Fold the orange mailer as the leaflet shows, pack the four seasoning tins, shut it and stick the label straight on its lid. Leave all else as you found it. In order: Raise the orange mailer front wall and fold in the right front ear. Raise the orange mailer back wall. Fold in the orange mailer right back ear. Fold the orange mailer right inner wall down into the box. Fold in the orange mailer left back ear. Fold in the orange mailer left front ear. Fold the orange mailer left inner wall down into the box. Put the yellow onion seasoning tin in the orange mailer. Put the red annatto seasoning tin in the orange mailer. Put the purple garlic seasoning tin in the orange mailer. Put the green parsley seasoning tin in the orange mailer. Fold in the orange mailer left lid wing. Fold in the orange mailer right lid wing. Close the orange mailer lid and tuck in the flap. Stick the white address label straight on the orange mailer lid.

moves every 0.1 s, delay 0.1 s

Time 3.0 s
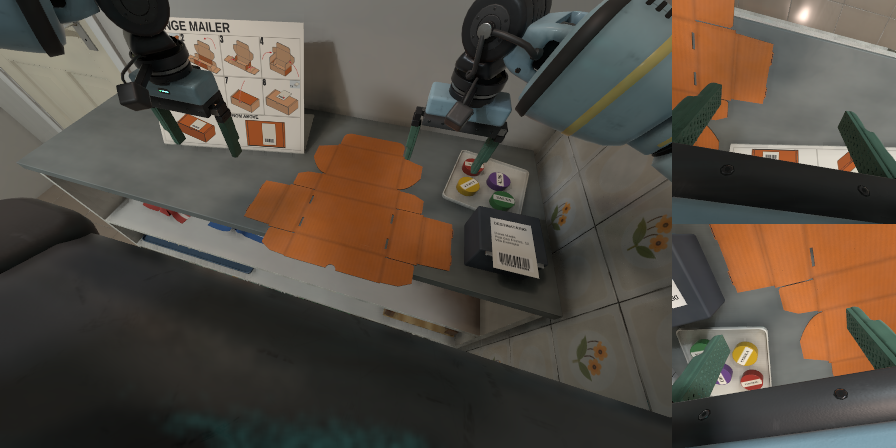C556 R547584339500600500405500530110e593540278 L440577345501600501405500531110e382506296 E518556

hold
L496494504503497498500
L489484511508491494497
L482473518513486489500
L476465523517482487500
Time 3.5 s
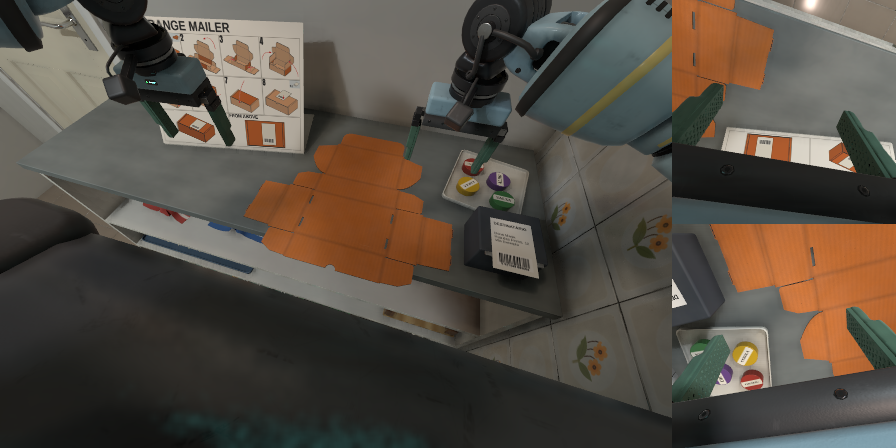C556 R547584339500600500405500530110e593540278 L437572348507599509403504522107e378507293 E518556

L474461526519479485500
L473459528519479484500
L475456527519480483500
L479454526520481481500
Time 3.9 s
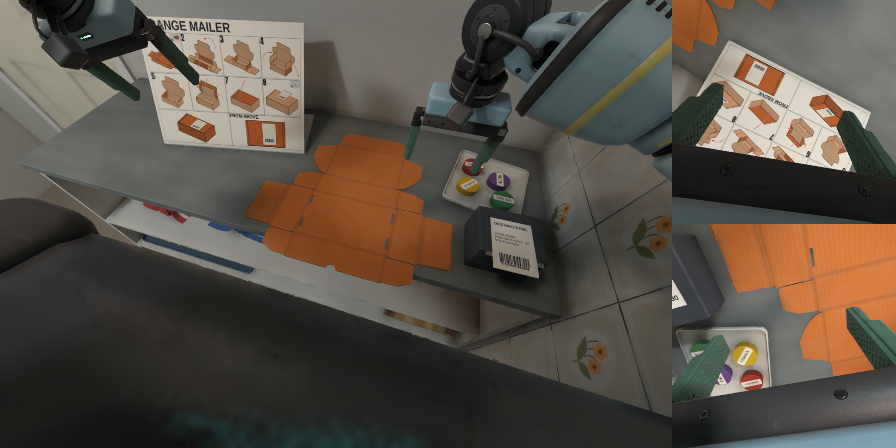C556 R547584339500600500405500530110e593540278 L426554360522589541404526496107e365518281 E518556

L484454524519483479500
L488453522518485477497
L493450519519487475500
L498450516520490475500
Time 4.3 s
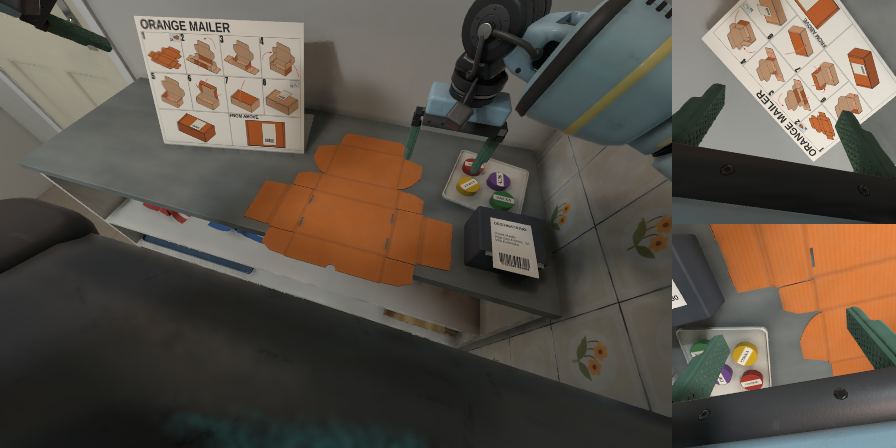C556 R547584339500600500405500530110e593540278 L419530371536558573425564486104e359533274 E518556

L505452512523495477500
L511454508526499480500
L516458503529502485500
L521462498532505490500
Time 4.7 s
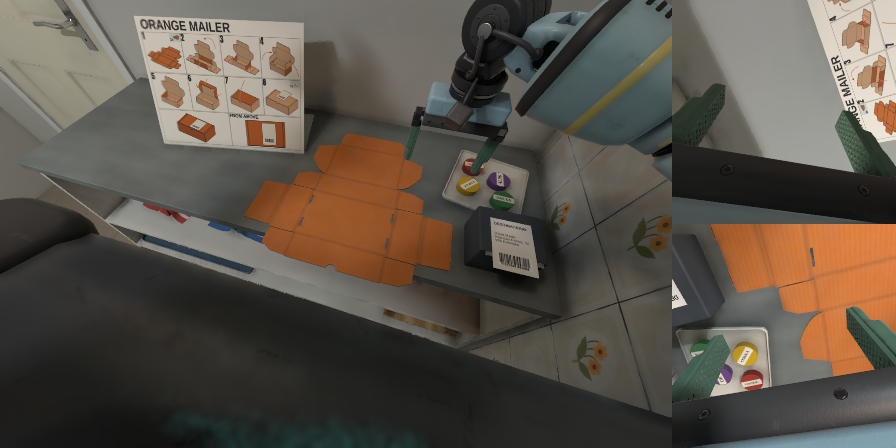C556 R547584339500600500405500530110e593540278 L422512374545521587447584508104e358540273 E518556

L523470494530506494500
L522477493527506497500
L521481492524506499500
L519484492520506500500
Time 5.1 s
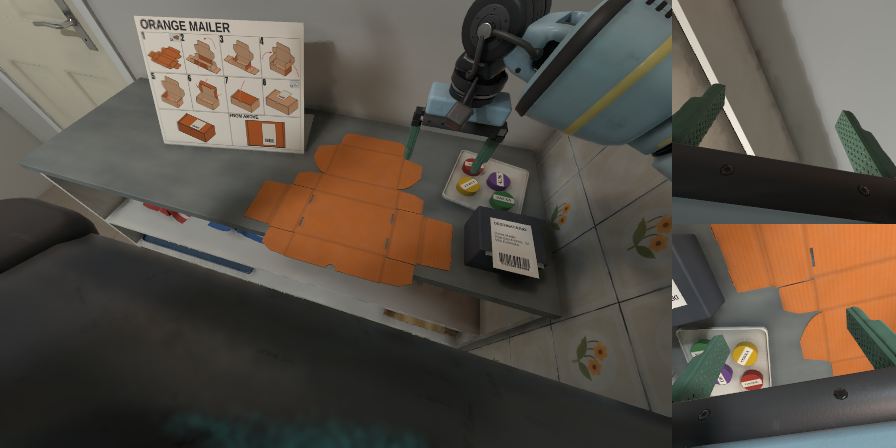C556 R547584339500600500405500530110e593540278 L431499372552479583456577547104e358546273 E518556

L515487493517505500500
L513489494516504500500
L513489494516504500500
L516487492519506500500
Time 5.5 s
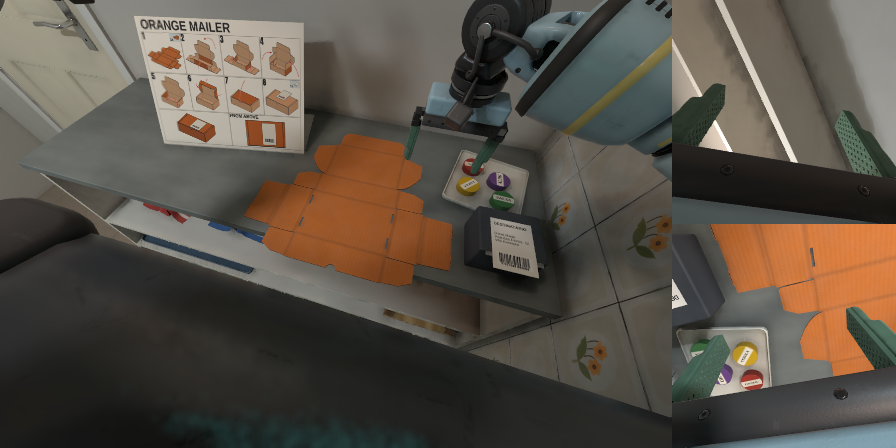C556 R547584339500600500405500530110e593540278 L438493368558457569461559571104e362553279 E518556

L523485488525508500500
L529486483530510501500
L532493479531512503500
L533505474529513506500e526520522
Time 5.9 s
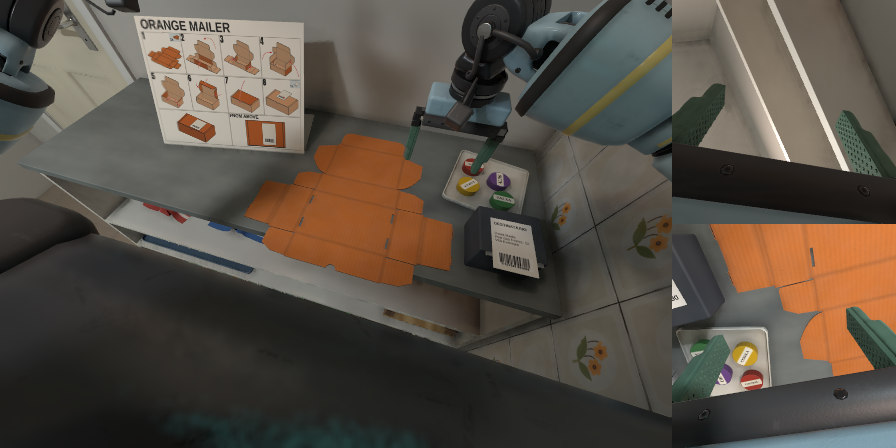C556 R547584339500600500405500530110e593540278 L448487362566437541471528591104e370565288 E518556

L535519470528514510500
L536531467526515514500
L536540465524515517500
L535545464523515518500
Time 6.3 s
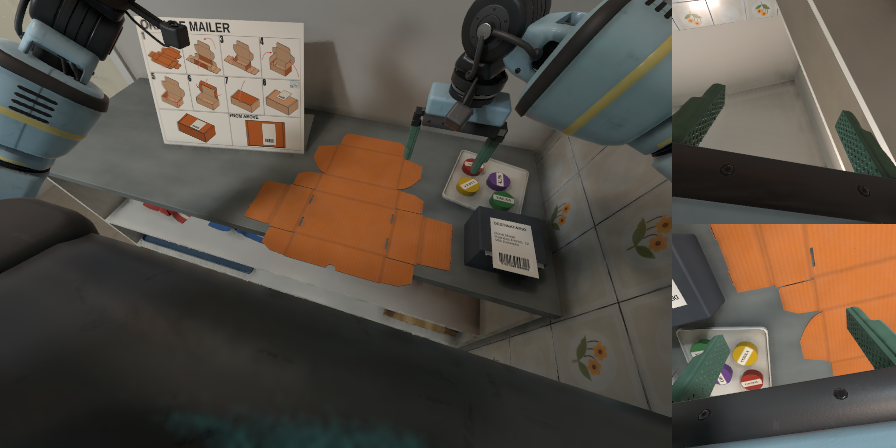C556 R547584339500600500405500530110e593540278 L466500346583444493494480598104e380571297 E518556

L535547464523515519500
L534548464523515519500
L534549464523515519500
L533549465523515519500
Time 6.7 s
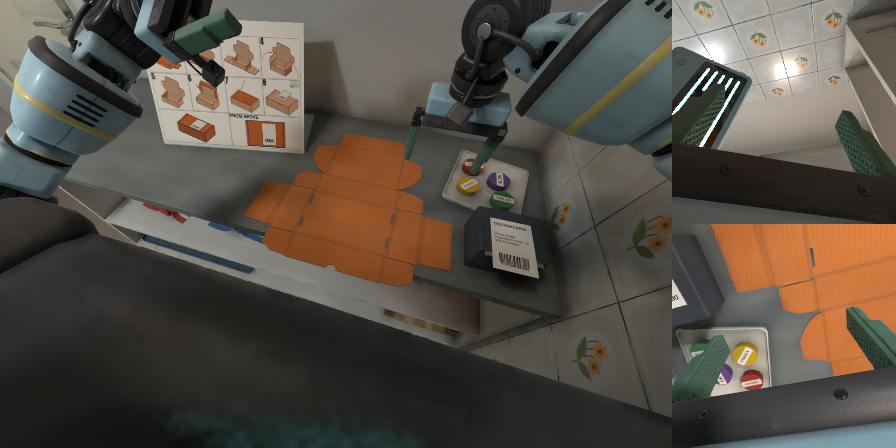C556 R547584339500600500405500530110e593540278 L479519332589472463521453586104e383569301 E518556

L532547466522515519500
L533545467523514521500
L533540469523514522500
L533532470522513522497
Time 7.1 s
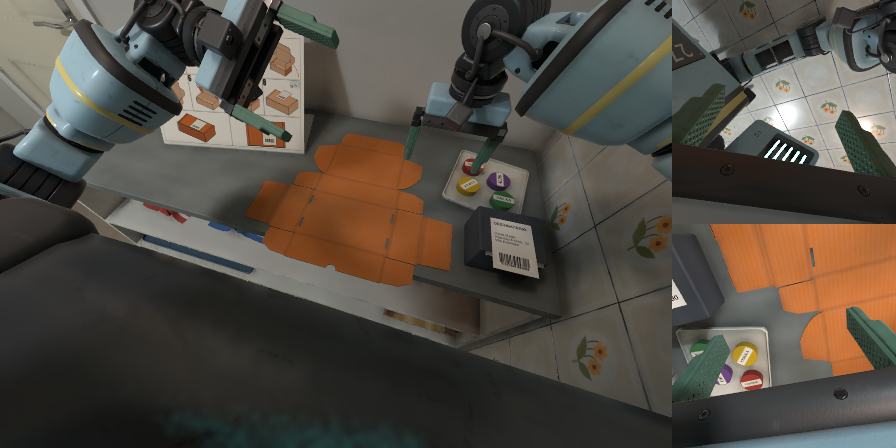C556 R547584339500600500405500530110e593540278 L494539317580515441554439558104e391566308 E518556

L533524472521511523500
L530519476522509524496
L526515481522507524500
L520514488522504525500
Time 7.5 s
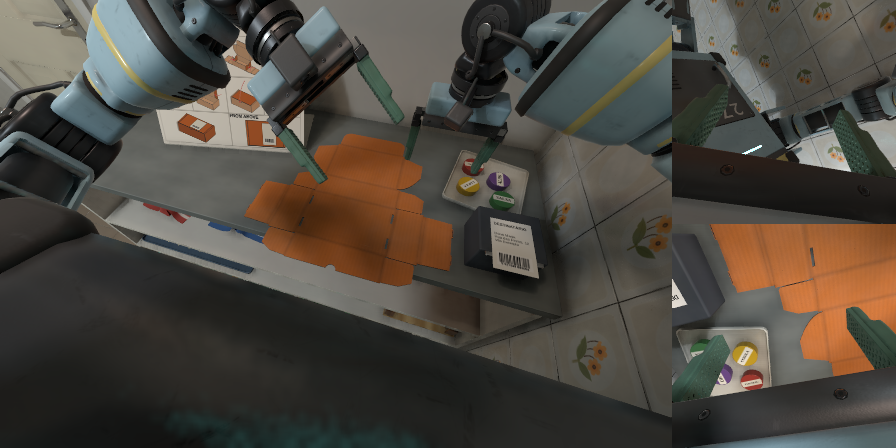C556 R547584339500600500405500530110e593540278 L507550306556560443582449527099e407556319 E518556

L513513496523501524500
L506513503524500523500
L500513509525498523500
L496513513525497522500
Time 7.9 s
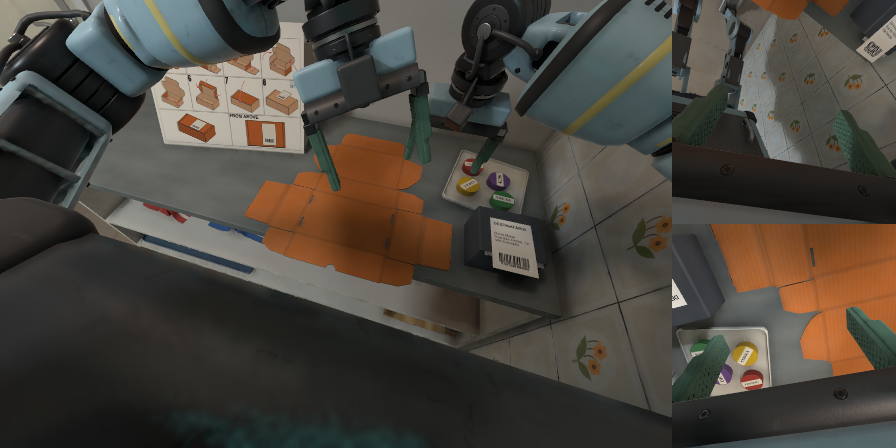C556 R547584339500600500405500530110e593540278 L512556305527591470596475512099e424539325 E518556

L494511514525497521500e526466497
L495508512521497518500e520465495
L497503506511498509500e510479496
L499501502e502495499
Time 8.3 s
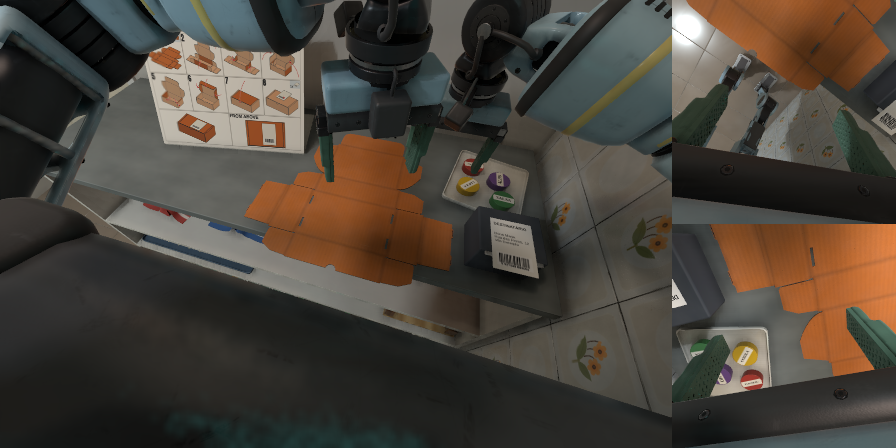C556 R547584339500600500405500530110e593539278 L510560311500600503599499512099e435523324 E518556

hold
hold
B500502500
B500508500
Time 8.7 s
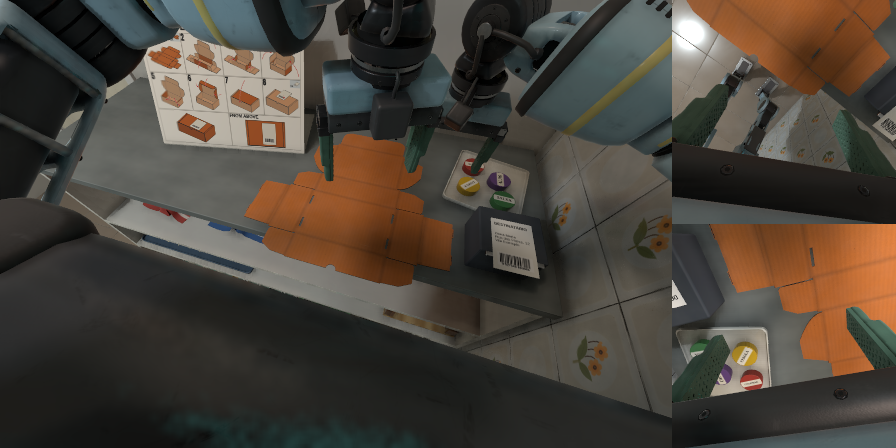C556 R547584339500600500405500530110e593539278 L510560311500600504599500513099e435522323 E518556

B500516500
B500523500
B500525500
B500522500
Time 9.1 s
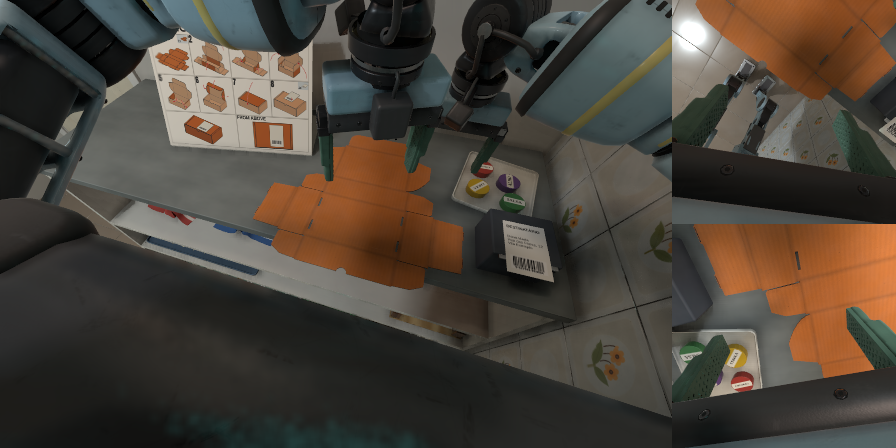C556 R547584339500600500405500530110e594540278 L510560311500600504599500513099e436522323 E518556

B500515500
hold
B500502497
B499505493
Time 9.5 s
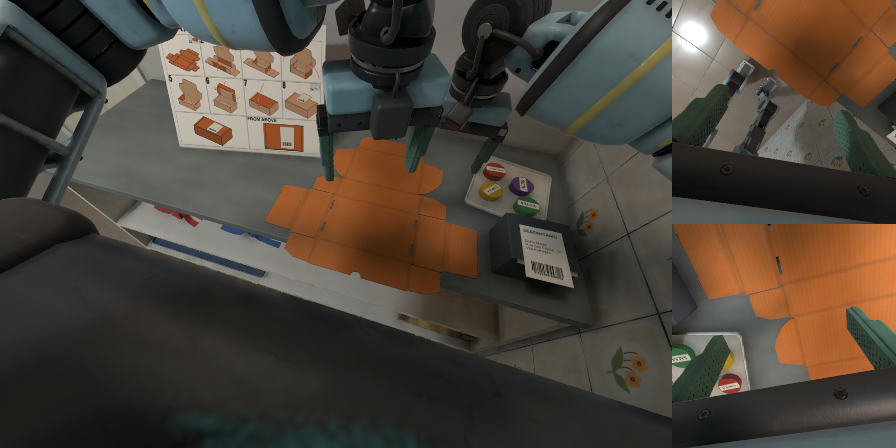C556 R547584339500600500405500530110e594540278 L510560311500600504599499513099e436522323 E518556

B498511489
B497516485
B497521481
B497524477
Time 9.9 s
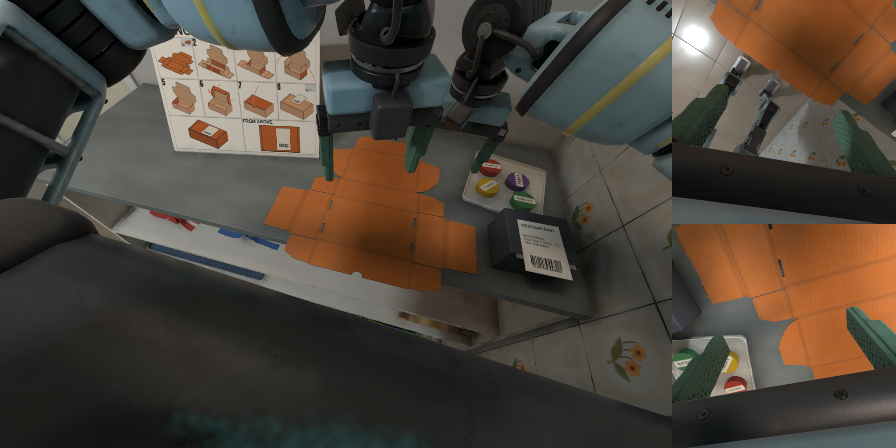C556 R547584339500600500405500530110e594540278 L510560311500600504599500513099e436522323 E518556

B496527474
B495531471
B495533469
B495535466
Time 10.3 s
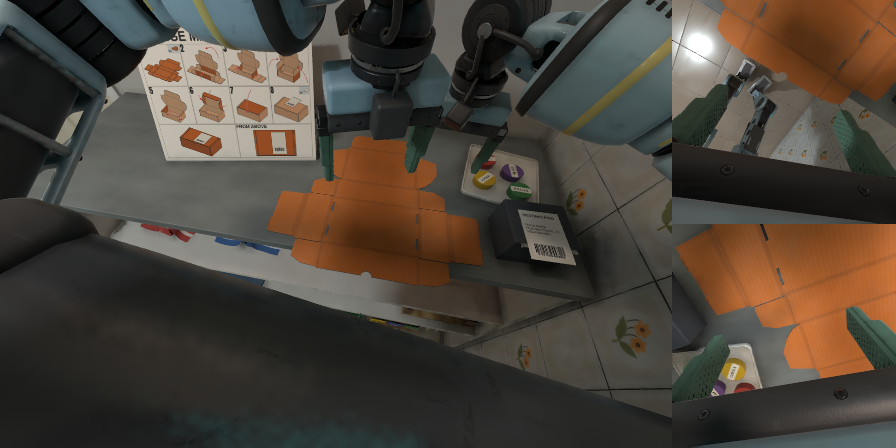C556 R547584339500600500405500530110e594540279 L510560311500600504599500513099e436522322 E518556

B495536465
B495537464
B496537464
B496537464
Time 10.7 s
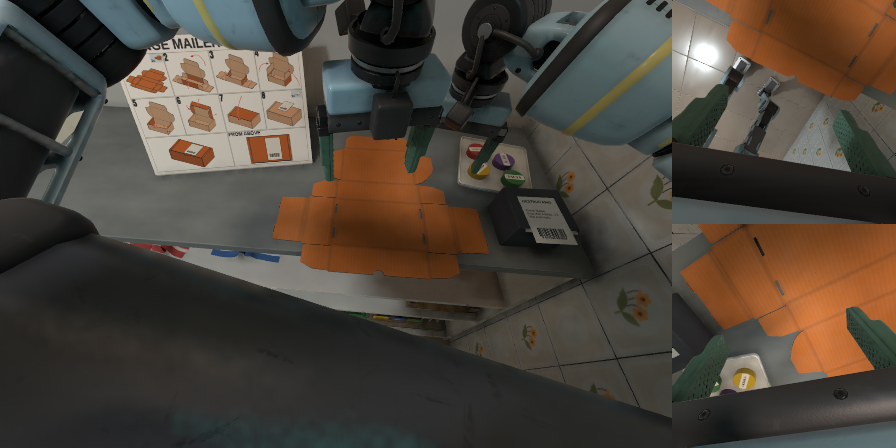C556 R547584339500600500405500530110e595540279 L510560311500600504599500513099e436522322 E518556

B495536466
B495534467
B495532469
B496530471
